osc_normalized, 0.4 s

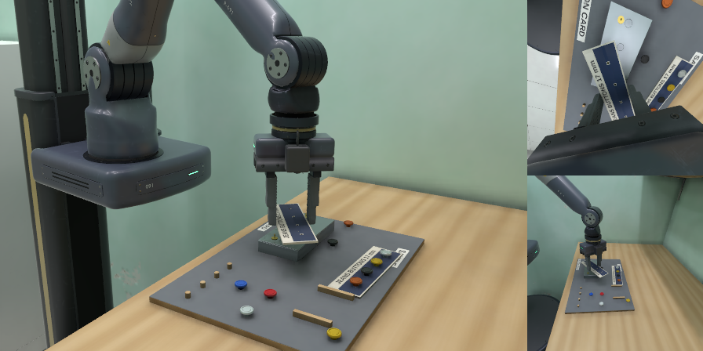R 534 -66 74, 3 -3 -100, 73 68 0, 47. Camera 934 -668 355, -58 76 -29, 80 61 2

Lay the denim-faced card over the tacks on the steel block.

[0.005, 0.060, -0.003, 0.002, -0.003, 0.459, 0.19]
